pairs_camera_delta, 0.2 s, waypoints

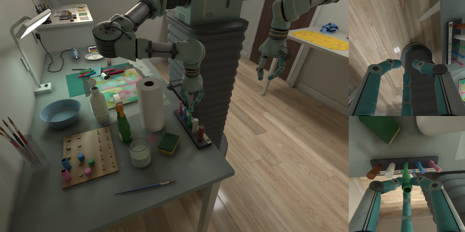R 72 -54 837, 4 71 70, 16 -70 70, 17, tips 0 -17 146, 14 8 146, -15 8 146. L 363 -164 783, 0 76 65, -80 39 -46, 28, tips 0 22 147, 19 -11 147, -19 -11 146. Base. Camera 648, 0 -77 -64

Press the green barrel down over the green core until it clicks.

R: position x=-2 y=+7 z=+7 grip=-15 thumb thumb_x=+0 thumb_y=+10 thumb_z=-5 index index_x=-13 index_y=-8 index_z=-7 middle middle_x=+12 middle_y=-7 middle_z=-7 | L: position x=+0 y=+0 z=+0 grip=+1 index index_x=+1 index_y=+0 index_z=-1 middle middle_x=+0 middle_y=+0 middle_z=+0 | base forward=+0 left=+0 turn_left=+0.0
